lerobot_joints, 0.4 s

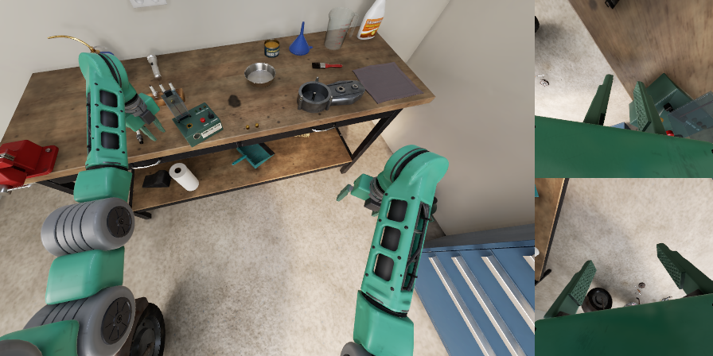R joints -8 -1 72 38 126 140 134, 526 -161 949, 0 0 -100, 0 -100 0, 104. L joints 37 13 71 21 131 133 1, 460 579 963, 0 -1 -100, 100 -5 0, 34. Torso joints 300. Camera 255 26 1501, 38 18 -91, 44 -90 0
{"right_j1.pos": -8.1, "right_j2.pos": -1.1, "right_j3.pos": 72.3, "right_j4.pos": 37.8, "right_j5.pos": 126.1, "right_j6.pos": 139.9, "right_j7.pos": 134.2, "right_grip.pos": 100, "left_j1.pos": 36.8, "left_j2.pos": 13.3, "left_j3.pos": 70.7, "left_j4.pos": 20.8, "left_j5.pos": 131.2, "left_j6.pos": 133.3, "left_j7.pos": 1.0, "left_grip.pos": 33, "t1.pos": 300.1}

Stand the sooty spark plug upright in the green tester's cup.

{"right_j1.pos": -8.1, "right_j2.pos": -0.9, "right_j3.pos": 73.1, "right_j4.pos": 37.2, "right_j5.pos": 125.4, "right_j6.pos": 140.8, "right_j7.pos": 133.5, "right_grip.pos": 100, "left_j1.pos": 44.0, "left_j2.pos": 30.3, "left_j3.pos": 56.7, "left_j4.pos": 13.3, "left_j5.pos": 136.3, "left_j6.pos": 124.8, "left_j7.pos": -23.2, "left_grip.pos": 33, "t1.pos": 294.7}
